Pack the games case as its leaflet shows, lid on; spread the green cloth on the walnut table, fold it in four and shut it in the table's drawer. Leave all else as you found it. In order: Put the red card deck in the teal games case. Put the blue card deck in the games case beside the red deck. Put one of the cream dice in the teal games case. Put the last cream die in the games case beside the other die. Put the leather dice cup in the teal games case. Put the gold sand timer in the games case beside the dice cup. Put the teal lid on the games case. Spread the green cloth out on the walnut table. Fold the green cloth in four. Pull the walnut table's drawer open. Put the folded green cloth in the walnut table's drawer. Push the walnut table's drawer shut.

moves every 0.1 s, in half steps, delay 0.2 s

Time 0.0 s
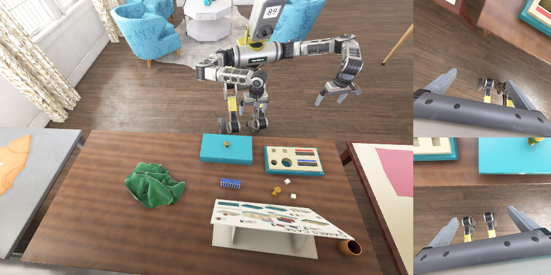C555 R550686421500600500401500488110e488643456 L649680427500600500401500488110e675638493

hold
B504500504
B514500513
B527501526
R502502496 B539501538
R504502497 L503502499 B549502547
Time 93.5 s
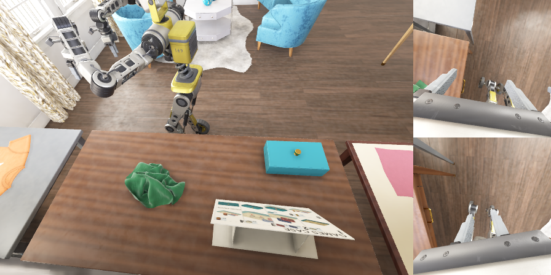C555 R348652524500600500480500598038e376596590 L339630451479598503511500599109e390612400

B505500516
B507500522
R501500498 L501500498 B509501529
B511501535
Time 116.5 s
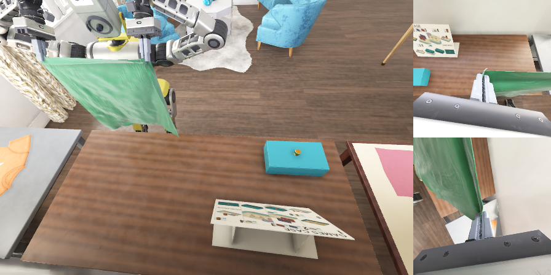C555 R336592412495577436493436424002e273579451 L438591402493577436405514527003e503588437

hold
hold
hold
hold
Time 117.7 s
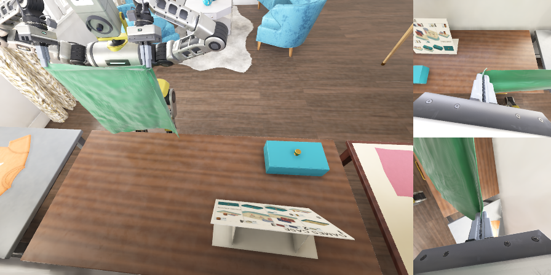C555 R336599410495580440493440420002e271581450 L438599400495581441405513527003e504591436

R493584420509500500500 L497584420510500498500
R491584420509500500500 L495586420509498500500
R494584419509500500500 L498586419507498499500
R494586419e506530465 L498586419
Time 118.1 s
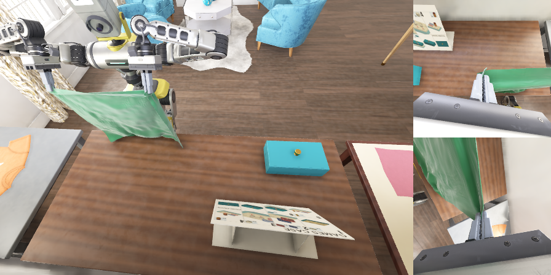C555 R334617394496585448493448415002e270589442 L436617384495586449405512529003e504597430

R494586419502502501500 L498588419503500499500
R493584420 L497588420e488524470
R494586419 L498588419498498499500e487526469
R493586420497500501500 L498588419496498500500e483528467
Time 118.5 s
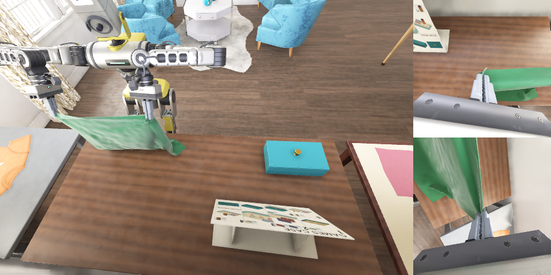C555 R333635377496587452492451413002e270596434 L435635367495588452405511529003e502604422

R493586420495500502500 L497590420e481530466
R493586420495500502500 L499588421496500500500e476532463
R493588420496500500500 L500588420494500499500e477530466
R493586420495500502500 L499588421494500499500
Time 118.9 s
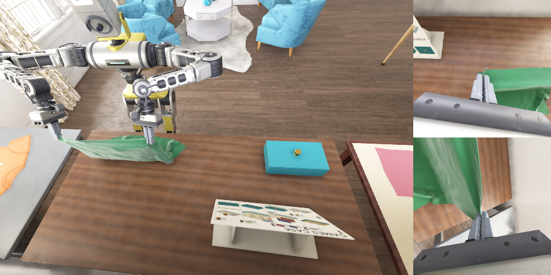C555 R332653360496587450492450414002e273603426 L433653350495587451405511528003e497609415

R492586422492500503500 L500588424493498501500
R493584425490500502500 L501588427491498500500
R494582428488500501500 L500586428489500499500
R493582429488502501500 L500584428487500500500
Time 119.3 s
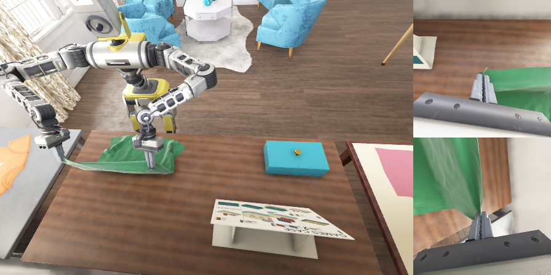C555 R330671343495585447493447416002e278611418 L432670334495585447405511528003e491616407

R492582431486502502500e537544467 L501584431485500499500
R492580431483500503500 L502584434485498499500
R494578432483500503500 L502582434484498501500e455548478
R493578434486500502500 L502582434484500501500e450550480
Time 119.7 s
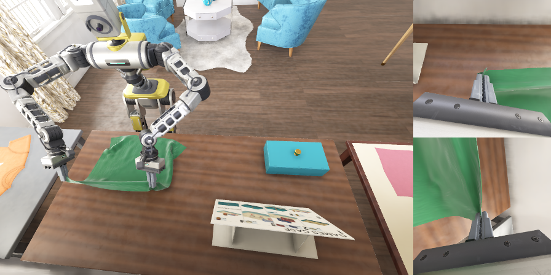C555 R329688328495580440492439421002e285621411 L430688318494580440405513527003e483626401

R494574437486500502500 L502578438485500499500e445554481
R494568441483500503500 L502572443485500499500e441556484
R493558447486500502500 L504560448485500499500e439550488
R494548454487502503500 L504552457487498498500
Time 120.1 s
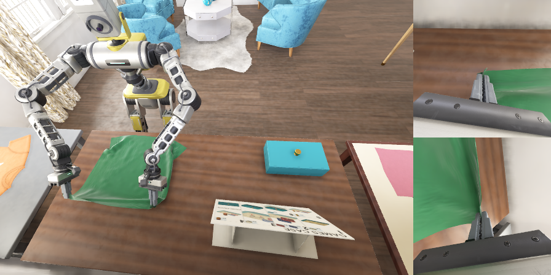C555 R327704313495572431493431428002e295632406 L429704304493572431404515525003e472636396

R495534464490502502500 L504538469491498500500
R496526476493500501500 L504528478494500499500
L506516487
R497506496
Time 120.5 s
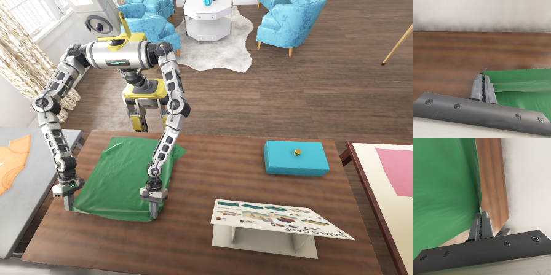C555 R326714304494566425494425434002e306642403 L428714294493566425404516524003e459645394

hold
R497504501499502502500
hold
hold
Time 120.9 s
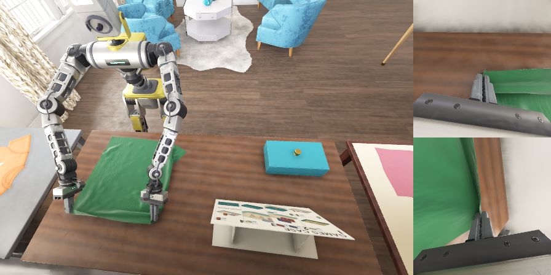C555 R326715302494565424494424436002e308644403 L428715293492565424404516524003e456647394

hold
R495502502500500500520 L507502504498498499519
R494500504500500500540 L509500504498498499540
R500498504499500502528 L506500505499500497522
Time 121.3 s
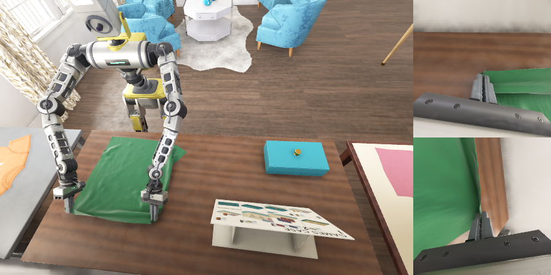C555 R326715302494564424494424436002e308644403 L428715293492565424404516524003e456647394

R501492507502500501500 L504492506501500498500
R500464518507500499500 L502466519507500499500
R500438531513500500503 L502438532513500497503
R503432544518500500500 L503432544516508495500
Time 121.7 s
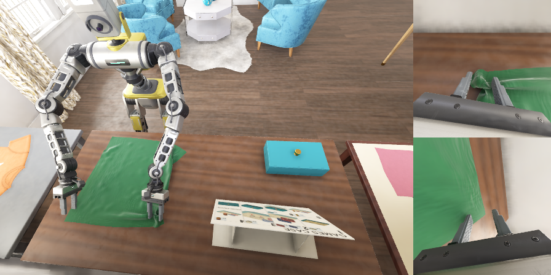C555 R326714303493565424494424436045e306643403 L429714294494564424404518523044e459646395

R504444551523500498507 L504444551521518490507
R502460559528500498500 L505460563525532486500e552440512
R502472568530500497507e467454513 L503472571527546482507e547444517
R501478574532500498500e471460514 L505480574527552478500
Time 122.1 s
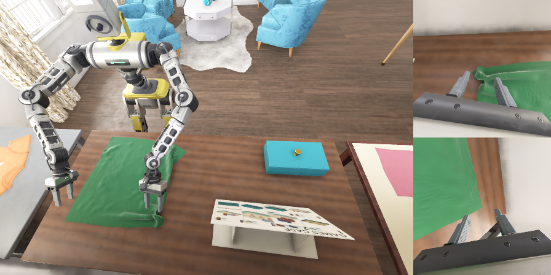C555 R326701312494574433493432427055e296631405 L430701302493573432407519530054e471635396

R501480574532500498507e472466515 L507480575528554476508
R500482576533500496500e476474513 L509482576528554476500
R500482576535500497507 L509480576527554478507
R502480577535500497500 L508480578527554478500
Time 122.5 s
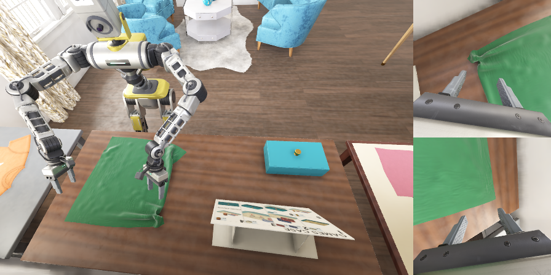C555 R327695327495587451492451413069e289622408 L432695318485586451428524565069e481625400

R502482577534500499508 L508482578529554477507
R500478576532500498500 L511480577528554476500
R500480576533500496505e487480512 L513480573528554476505
R500480567530500497500 L514480567524548478500
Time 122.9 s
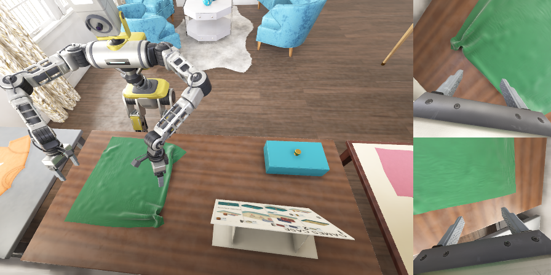C555 R327690343497596474491473404084e284618412 L434691334486596475463518591083e485619402

R501482556525500499500 L512482557522540482500
R502488541519500498500 L509488540515528487500
R501494525512500499500 L504494524511518492500e495486497
R499498511 L501498512
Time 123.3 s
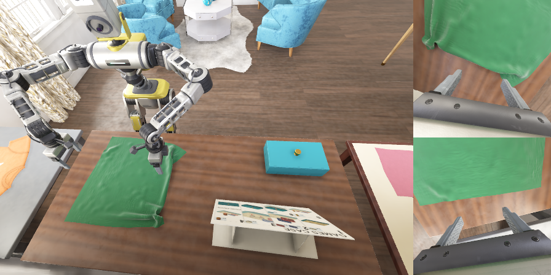C555 R327686358499600495491495401089e282615414 L437686349497600495500505600088e486616403

L501500503501502498500
R500500500
hold
hold
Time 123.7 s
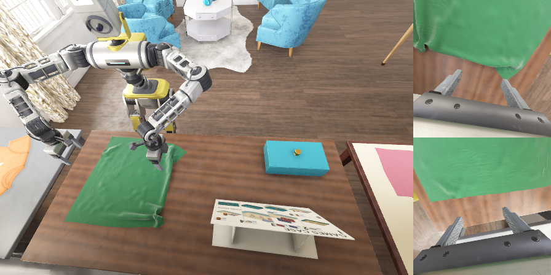C555 R327685362500600500491500400089e281614415 L438685352501600500509500600088e486614403

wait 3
L504510513500498500500
L511522532500496500490
L520536555499492502500
L526546569499488502493
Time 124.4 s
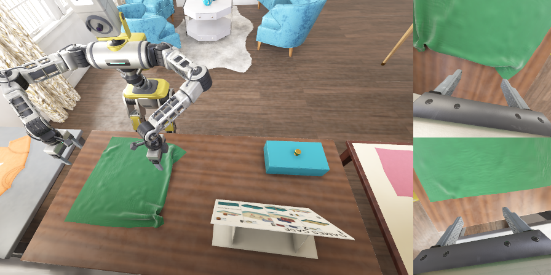C555 R327685361500600500491500400089e281614415 L438686353501600500508500600088e486614404

L529552577502486501500
L526554578502488501494
L523548570500488500500e532512538
L520540559500490500500
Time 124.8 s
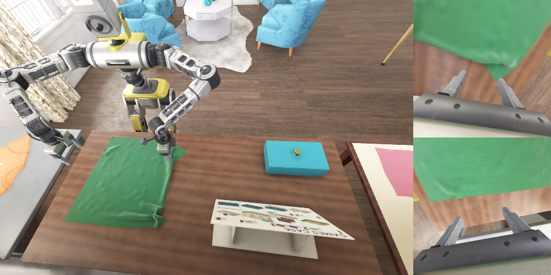C555 R327685361500600500491500400089e281614415 L444696367500600500500500600071e496618412

L513526540502494501500
L510518525502496501500
L505508512
L501502503500500500497
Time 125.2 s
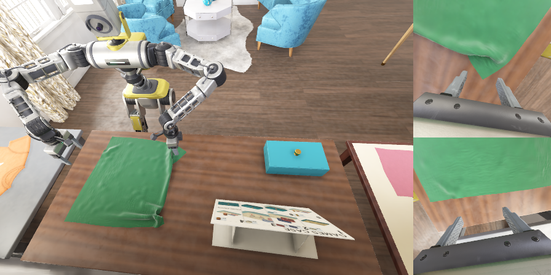C555 R327685362500600500491500400089e281614415 L448704379500600500493500600065e502621419

L500498500500500500497
hold
hold
hold
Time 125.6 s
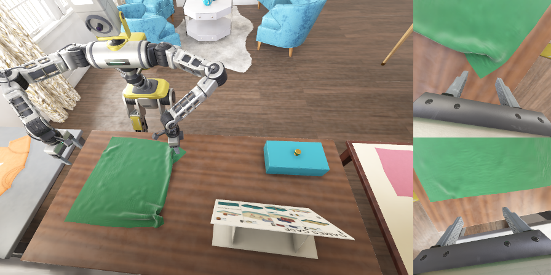C555 R327685361500600500491500400089e281614415 L449705381500600500492500600062e502621420

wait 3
L500516500500500500496
L500534500500500500486
L502552501
L501562503
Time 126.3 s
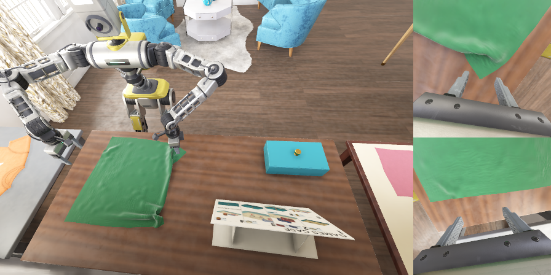C555 R327685361500600500491500400089e281614415 L449708381500600500492500600048e502622420

L502554501
L500538500
L500522500
L500512500
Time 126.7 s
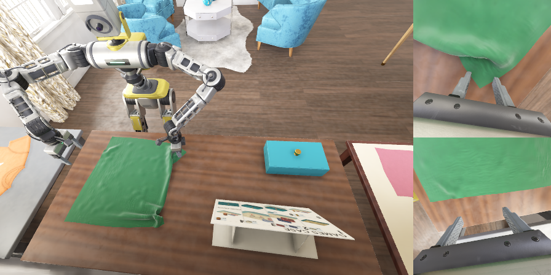C555 R327685361500600500491500400089e281614415 L449719381500600500492500600048e500626417

L500506500
L500506500500500500490
L502504501500500500490
L502506501500500500490
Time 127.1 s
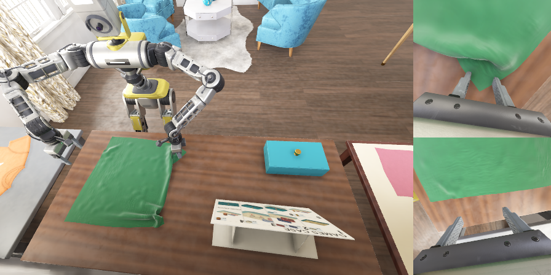C555 R327685362500600500491500400089e281614415 L449721381500600500492500600048e499628416

L502506501500500500490
L500504500501500498490
L502504501501500498490
L502506501500500500490
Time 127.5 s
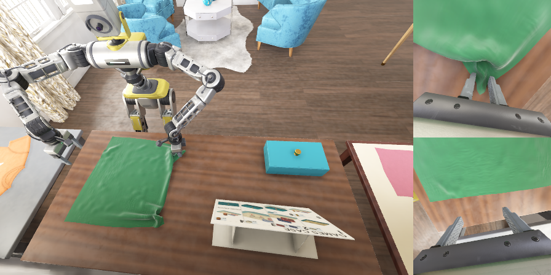C555 R327685362500600500491500400089e281614415 L449721381499600500492500600020e499628416

L501506503500500500491
L501504503500500500495
L501506503502500501495
L502504501
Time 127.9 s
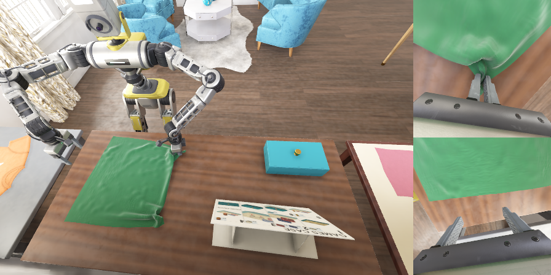C555 R327685362500600500491500400089e281614415 L449721381500600499492501600003e499628416

L502502501
L500500500
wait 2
L500490504499496502500
L501476507498494504500e510484512
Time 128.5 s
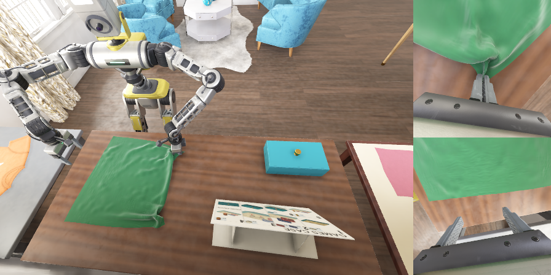C555 R327685361500600500491500400089e281614415 L449721381499600500492500600003e499628416

L504458511499488506500
L501444516498484508500
L500436518496482512500
L497432519497480514500
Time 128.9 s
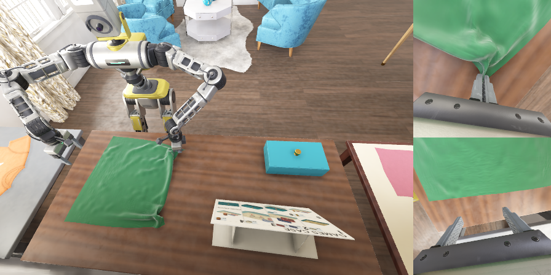C555 R327685361500600500491500400089e281614415 L449716382497600499487500599003e502625419

L496430521496478516500
L494428521495478515500
L492426521494476517500
L493426519494476517500
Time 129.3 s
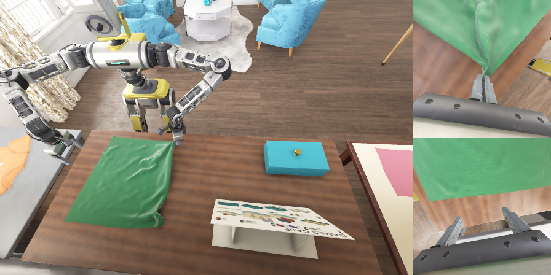C555 R327685361500600500491500400089e281614415 L449701387487599495472501596003e509622432

L494434517495480515500
L495446515496484512500
L497464510496488507500
L497480505498494504500
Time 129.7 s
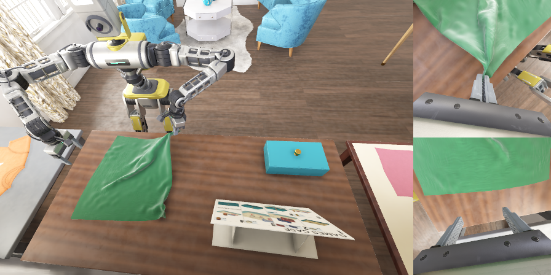C555 R327685361500600500491500400089e281614415 L448685391476596488456501590003e514621445

L499490502499498502500
hold
L500500500
hold
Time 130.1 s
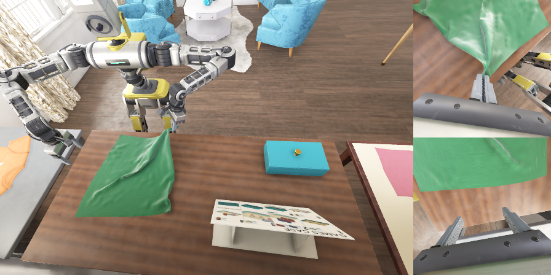C555 R327685361500600500491500400089e281614415 L447680392474595485451500587003e515621450

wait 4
L503514504503498499500
L504530509504498497500
L505550516504496493500
L507566521504496491500
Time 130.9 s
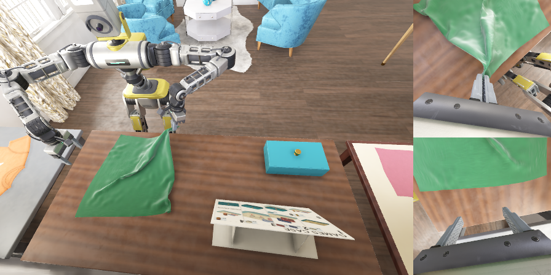C555 R327685361500600500491500400089e281614415 L447681393474595485450500587003e515621450

L509574522506496492500
L512574521507494490500
L514572521509494487500
L518570518510494485500e494506463
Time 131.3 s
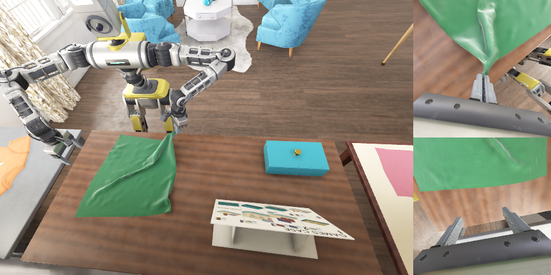C555 R327685361500600500491500400089e281614415 L449694397480597488448500585003e514623448

L525566512511492483500e488504456
L531560509512490481500
L536550504512492486500
L541540503509494491500
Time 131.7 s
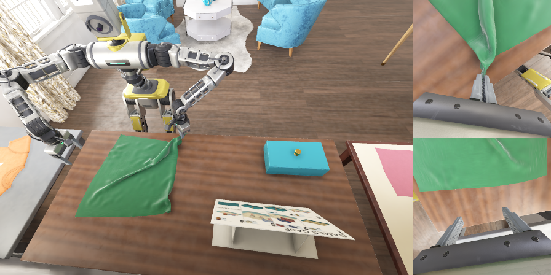C555 R327685361500600500491500400089e281614415 L453710400491599494444500583003e512624440

L543526499
L542516496501500498520
L526508497
hold
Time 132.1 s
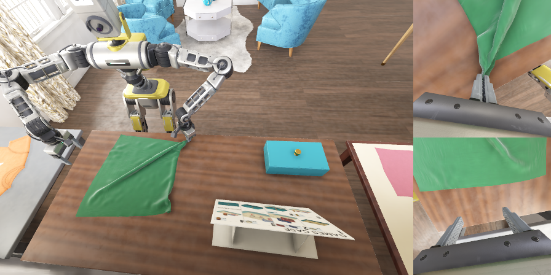C555 R327685361500600500491500400089e281614415 L462719401499600500440499580003e511626437

hold
L500500500500500500522
hold
hold
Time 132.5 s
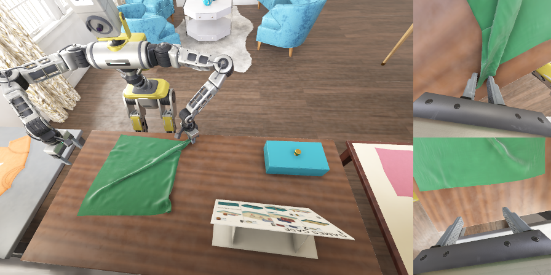C555 R327685361500600500491500400089e281614415 L465720400499600500440499580023e512626439

hold
L501494498
L501464498
L498432495
